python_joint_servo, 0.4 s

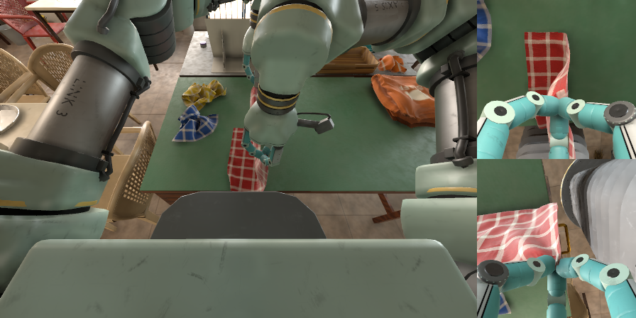R joints 107 22 -81 133 -104 110 117, 300 -59 1075, 0 0 -100, -76 65 0, 0, tips 0 -9 143, 5 5 142, -5 3 142. L joints 109 -7 -106 47 -99 109 -49, 582 -59 1078, 0 0 -100, 42 -91 0, 0, tips 0 8 142, 7 0 141, -8 -2 142. Torso joints 368. Base. Head 0 58. Camera 96 -1 1388, 53 0 -85, 0 -100 0
right.servo_j([1.865, 0.382, -1.408, 2.318, -1.813, 1.927, 2.039])
right.gripper.move(0.000)
right.move_thumb(0.000, -0.009, 0.143)
right.move_index(0.005, 0.005, 0.142)
right.move_middle(-0.005, 0.003, 0.142)
left.servo_j([1.909, -0.125, -1.857, 0.817, -1.719, 1.910, -0.857])
left.gripper.move(0.000)
left.move_thumb(0.000, 0.008, 0.142)
left.move_index(0.007, 0.000, 0.141)
left.move_middle(-0.008, -0.002, 0.142)
torso.move(0.368)
base.move(0.000, 0.000, 0.000)
head.move(-0.001, 1.012)

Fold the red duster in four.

right.servo_j([1.753, 0.421, -1.510, 2.409, -1.957, 1.867, 2.098])
right.gripper.move(0.025)
right.move_thumb(0.000, 0.013, 0.128)
right.move_index(-0.021, -0.012, 0.118)
right.move_middle(0.021, -0.012, 0.119)
left.servo_j([1.807, -0.143, -1.857, 0.842, -1.745, 1.801, -0.761])
left.gripper.move(0.022)
left.move_thumb(0.000, -0.011, 0.128)
left.move_index(-0.020, 0.011, 0.119)
left.move_middle(0.020, 0.011, 0.119)
head.move(-0.003, 1.010)
